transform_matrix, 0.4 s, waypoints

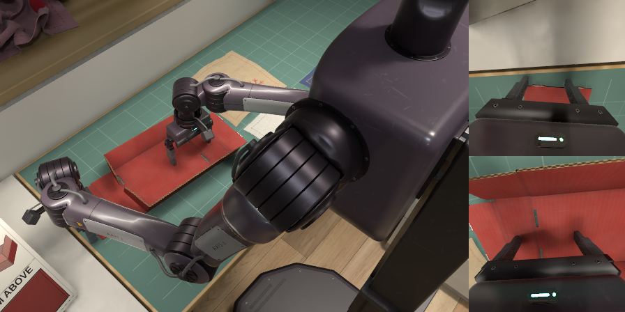R 506 -6 15, 1 0 -100, 11 99 0, 110. L 523 334 17, -1 0 -100, 99 -16 -1, 75. Base. Camera -75 503 979, 39 -47 -79, -74 -67 3
right matrix: -0.994 0.110 0.012 0.506 0.110 0.994 0.000 -0.006 -0.012 0.001 -1.000 0.015; gripper: 0.110
left matrix: 0.155 0.988 -0.012 0.523 0.988 -0.155 -0.004 0.334 -0.006 -0.011 -1.000 0.017; gripper: 0.075
base: 0.000 0.000 0.000

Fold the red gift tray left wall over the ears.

right matrix: -0.993 0.115 -0.003 0.500 0.115 0.993 0.008 -0.006 0.004 0.008 -1.000 0.001
left matrix: 0.155 0.988 -0.013 0.523 0.988 -0.155 -0.004 0.334 -0.006 -0.012 -1.000 0.013
